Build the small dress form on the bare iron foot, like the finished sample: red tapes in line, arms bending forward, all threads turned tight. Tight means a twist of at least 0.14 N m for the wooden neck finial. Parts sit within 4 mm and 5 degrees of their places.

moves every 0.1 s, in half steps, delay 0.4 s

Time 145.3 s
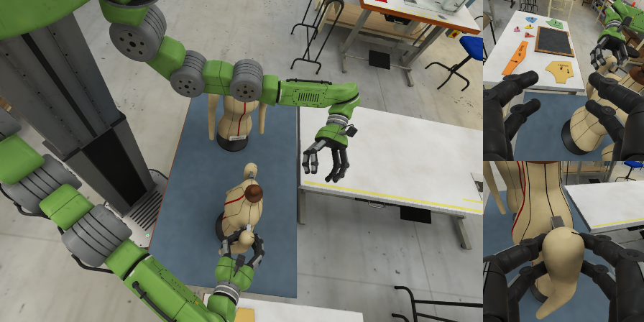C561 R530674279535542583593492464027t519478645i518521645m482525646r482475645e445636272 L582649323473538411404479520055t519535647i518464647m482464647r482536647e521628386

R494508502i501457475m501452469r501548471
hold
hold
R496494501e502502499
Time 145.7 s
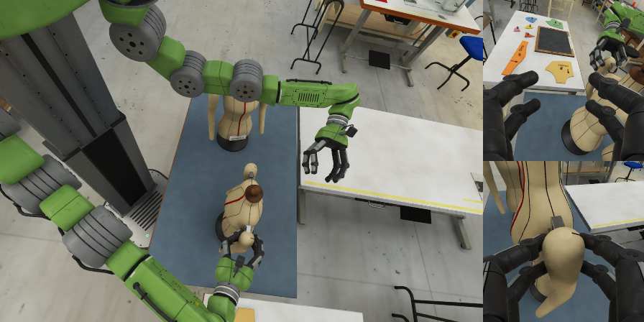C561 R530676279536542584593492464027t519479644i518521645m482525646r482475645e446636272 L582649323473538411404479520055t519535647i518464647m482464647r482536647e521628386

R495482497e502506499 Le503496498
R495482484498500501500
R492488471t499529486i501457476m501452470r501548472
R491492463i501457476m501452470r501548472
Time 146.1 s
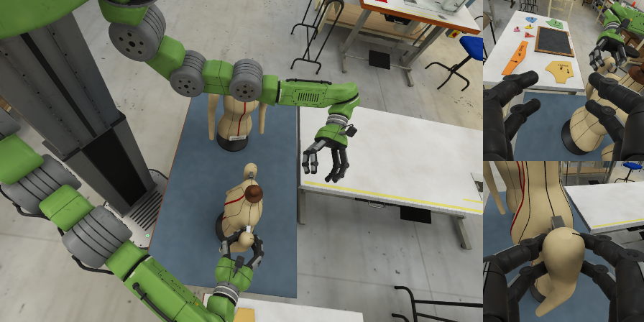C561 R530676279536541584593492464027t519479644i518521645m482525646r482475645e446636272 L582649323473538411404479520055t519535647i518464647m482464647r482536647e522628386

R491496463i501457476m501452470r501548472
R493496478i501457475m501452469r501548471
Ri501457476m501452470r501548472
Ri501457476m501452470r501548472
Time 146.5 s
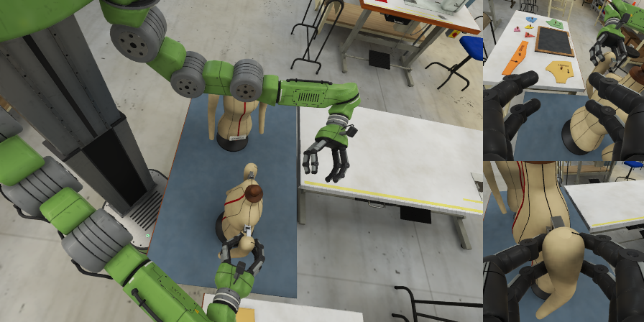C561 R530673275535542584593493464027t519478645i518521645m482525646r482475645e446636270 L583649323473538411404479520055t519535647i518464647m482464647r482536647e521628386

Ri501457476m501452470r501548472
R495498504i501457476m501452470r501548472
R497500512i501457476m501452470r501548472
R497500522i501458476m501452470r501548472
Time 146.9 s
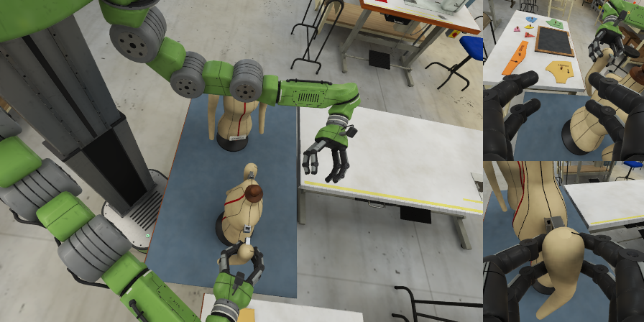C561 R529673270535542584593493465027t519478645i518521645m482525646r482475645e447632266 L582649323473538411404479520055t519535647i518464647m482464647r482536647e521628386

R498502527i501458476m501452470r501547472
R498502527i501458476m501452470r501547472
R498500527i501457476m501452470r501548472
R497500525i501457476m501452469r501548471
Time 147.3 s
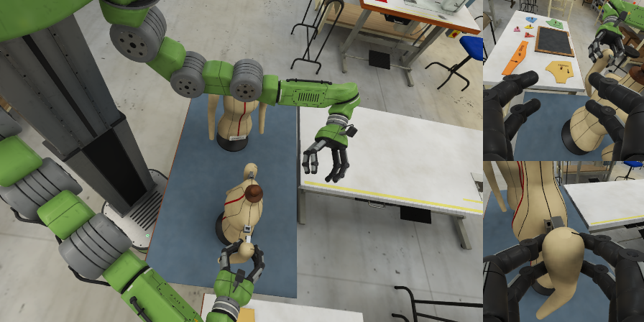C561 R530673272535542584593493464027t519478645i518521645m482525646r482475645e447633267 L582649323473538411404479520055t519535647i518464647m482464647r482536647e521628386

R497502515i501457476m501452469r501548471
R497502505i502457476m501452469r501548471
R496504501i502458476m501452469r501548471
R494508499i502458476m501452469r501548471
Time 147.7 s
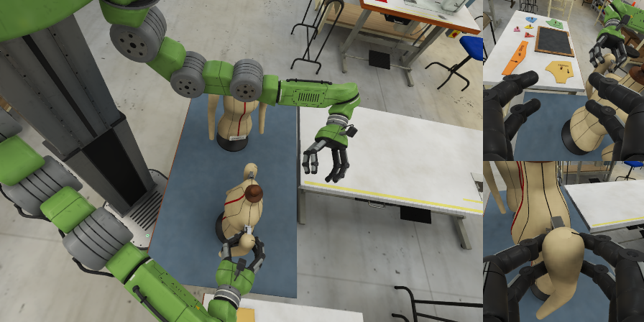C561 R530674278535543583593493464027t519478645i518521645m482525646r482475645e446636271 L582649323473538411404479520055t519535647i518464647m482464647r482536647e521628386

R494508499i502457476m501452469r501548471
R496510501i502457476m501452469r501548471
Ri502457476m501452469r501548471
Ri502457476m501452469r501548471
